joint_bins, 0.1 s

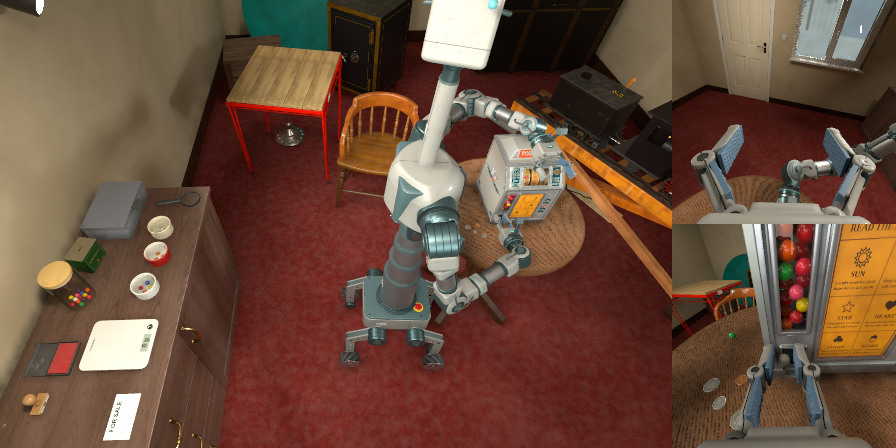R joints 14 4 -29 95 -97 67 -71, 387 126 15, -7 98 -17, 100 7 0, 24. L joints 80 55 -66 121 -62 30 -21, 446 25 351, 19 -96 -19, -97 -21 9, 96. Torso joints 365. Base. Camera -247 -906 1275, -3 62 -79, 100 3 -1

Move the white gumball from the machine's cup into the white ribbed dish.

128 128 128 128 128 128 128 50 128 128 128 128 128 128 128 255 128 128 128 128
